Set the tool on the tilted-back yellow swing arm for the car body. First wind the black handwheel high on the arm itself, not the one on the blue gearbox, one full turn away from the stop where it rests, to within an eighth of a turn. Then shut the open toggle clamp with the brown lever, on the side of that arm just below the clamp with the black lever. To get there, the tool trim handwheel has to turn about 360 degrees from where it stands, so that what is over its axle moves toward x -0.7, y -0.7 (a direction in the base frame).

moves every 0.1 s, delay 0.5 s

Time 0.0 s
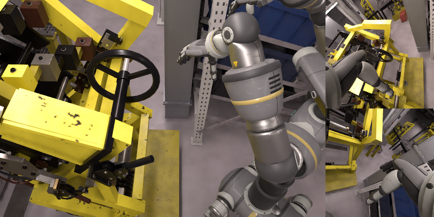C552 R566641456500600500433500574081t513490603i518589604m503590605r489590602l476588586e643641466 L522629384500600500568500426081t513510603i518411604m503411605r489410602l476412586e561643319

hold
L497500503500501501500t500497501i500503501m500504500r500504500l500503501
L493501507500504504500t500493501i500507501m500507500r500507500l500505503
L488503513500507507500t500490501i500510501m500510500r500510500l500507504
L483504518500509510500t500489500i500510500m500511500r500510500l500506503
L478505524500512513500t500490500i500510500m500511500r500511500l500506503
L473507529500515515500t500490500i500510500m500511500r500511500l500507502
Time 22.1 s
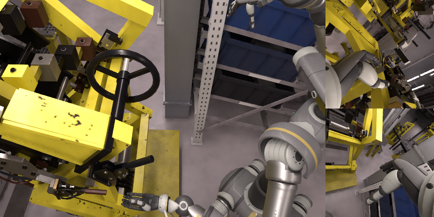C552 R566641456500600500433500574081t513490603i518589604m503590605r489590602l476588586e643641466 L466743329417445503554418484048t512491605i517431605m503430605r489430602l477428592e583751289

hold
hold
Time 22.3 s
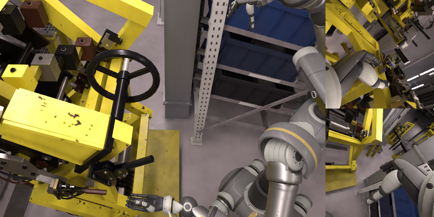C552 R566641456500600500433500574081t513490603i518589604m503590605r489590602l476588586e643641466 L468744330417444503555418484048t512491605i517431605m503430605r489430602l477428592e585752289

hold
hold
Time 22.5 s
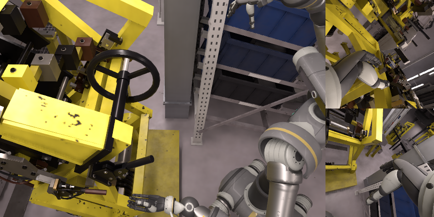C552 R566641456500600500433500574081t513490603i518589604m503590605r489590602l476588586e643641466 L469744329417444504555418484048t512491605i517431605m503430605r489430602l477428592e586752289

hold
hold
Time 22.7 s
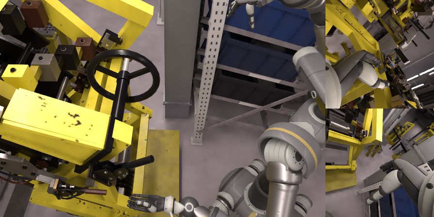C552 R566641456500600500433500574081t513490603i518589604m503590605r489590602l476588586e643641466 L468744329417444504555418484048t512491605i517431605m503430605r489430602l477428592e585752289

hold
hold
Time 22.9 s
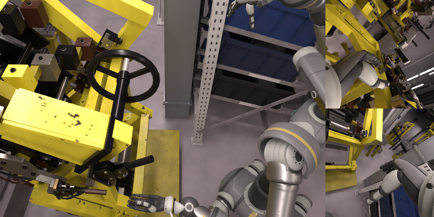C552 R566641456500600500433500574081t513490603i518589604m503590605r489590602l476588586e643641466 L469744329417444504555418484048t512491605i517431605m503430605r489430602l477428592e585752289

hold
hold
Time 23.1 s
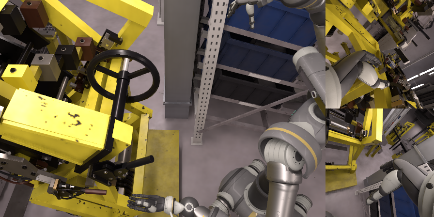C552 R566641456500600500433500574081t513490603i518589604m503590605r489590602l476588586e643641466 L468744329417444504555418484048t512491605i517431605m503430605r489430602l477428592e585752289

done
